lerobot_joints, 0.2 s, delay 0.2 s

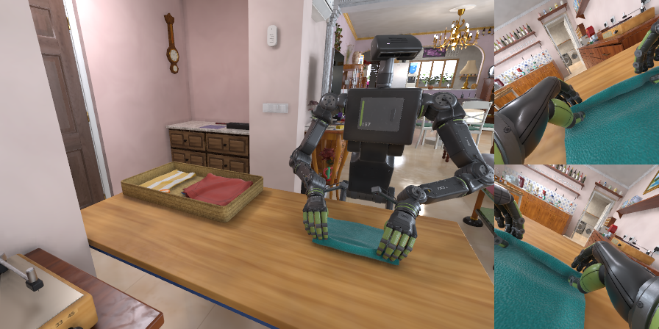R joints 22 21 -33 85 2 -27 42, 615 -116 831, 49 28 -82, 85 6 53, 17, tips 15 31 124, 21 63 125, 4 62 125, -12 63 122, -27 65 109. L joints 39 23 -61 82 -12 -37 78, 620 52 828, 45 -27 -85, -88 3 -48, 17, tips 15 -31 125, 21 -63 126, 4 -63 125, -12 -63 122, -28 -65 109. Torso joints 445. Base. Camera 1334 -21 1295, -85 -44 -31, -46 89 -1
{"right_j1.pos": 22.3, "right_j2.pos": 21.1, "right_j3.pos": -33.0, "right_j4.pos": 85.4, "right_j5.pos": 2.0, "right_j6.pos": -26.6, "right_j7.pos": 42.0, "right_grip.pos": 17, "right_thumb_x.pos": 15.2, "right_thumb_y.pos": 31.0, "right_thumb_z.pos": 124.3, "right_index_x.pos": 20.9, "right_index_y.pos": 62.7, "right_index_z.pos": 125.5, "right_middle_x.pos": 4.4, "right_middle_y.pos": 62.4, "right_middle_z.pos": 125.3, "right_ring_x.pos": -12.3, "right_ring_y.pos": 63.3, "right_ring_z.pos": 121.6, "right_little_x.pos": -27.4, "right_little_y.pos": 65.3, "right_little_z.pos": 109.0, "left_j1.pos": 38.7, "left_j2.pos": 23.3, "left_j3.pos": -60.9, "left_j4.pos": 81.6, "left_j5.pos": -11.8, "left_j6.pos": -36.6, "left_j7.pos": 78.1, "left_grip.pos": 18, "left_thumb_x.pos": 15.4, "left_thumb_y.pos": -31.0, "left_thumb_z.pos": 124.7, "left_index_x.pos": 21.3, "left_index_y.pos": -63.0, "left_index_z.pos": 125.7, "left_middle_x.pos": 3.8, "left_middle_y.pos": -62.8, "left_middle_z.pos": 125.5, "left_ring_x.pos": -12.4, "left_ring_y.pos": -63.1, "left_ring_z.pos": 121.7, "left_little_x.pos": -27.7, "left_little_y.pos": -65.2, "left_little_z.pos": 109.3, "t1.pos": 444.8, "forward.pos": 0.0, "left.pos": 0.0, "turn_left.pos": 0.0}

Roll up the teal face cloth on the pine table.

{"right_j1.pos": 25.3, "right_j2.pos": 23.7, "right_j3.pos": -36.3, "right_j4.pos": 87.4, "right_j5.pos": 8.2, "right_j6.pos": -34.3, "right_j7.pos": 42.8, "right_grip.pos": 30, "right_thumb_x.pos": 15.2, "right_thumb_y.pos": 25.0, "right_thumb_z.pos": 124.3, "right_index_x.pos": 20.9, "right_index_y.pos": 68.8, "right_index_z.pos": 125.5, "right_middle_x.pos": 4.4, "right_middle_y.pos": 68.4, "right_middle_z.pos": 125.3, "right_ring_x.pos": -12.3, "right_ring_y.pos": 69.3, "right_ring_z.pos": 121.6, "right_little_x.pos": -27.4, "right_little_y.pos": 71.3, "right_little_z.pos": 109.0, "left_j1.pos": 44.4, "left_j2.pos": 25.2, "left_j3.pos": -65.8, "left_j4.pos": 83.1, "left_j5.pos": 2.3, "left_j6.pos": -41.4, "left_j7.pos": 73.8, "left_grip.pos": 29, "left_thumb_x.pos": 15.4, "left_thumb_y.pos": -25.0, "left_thumb_z.pos": 124.7, "left_index_x.pos": 21.4, "left_index_y.pos": -68.0, "left_index_z.pos": 125.7, "left_middle_x.pos": 3.8, "left_middle_y.pos": -68.8, "left_middle_z.pos": 125.5, "left_ring_x.pos": -12.4, "left_ring_y.pos": -69.1, "left_ring_z.pos": 121.7, "left_little_x.pos": -27.7, "left_little_y.pos": -71.2, "left_little_z.pos": 109.3, "t1.pos": 445.2, "forward.pos": -0.1, "left.pos": 0.1, "turn_left.pos": 0.0}
